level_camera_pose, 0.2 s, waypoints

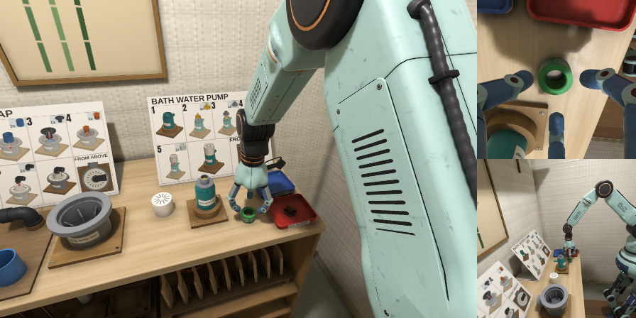R 45 489 486, 1 100 0, -9 0 -100, 54, tips 0 -35 147, 31 17 147, -30 18 147. Base. Camera 550, 2 57 82, 100 -3 0
R511622372501600500491500400054t500500500i500500500m500500500 B500500500

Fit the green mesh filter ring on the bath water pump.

R511624372501600500491500400054
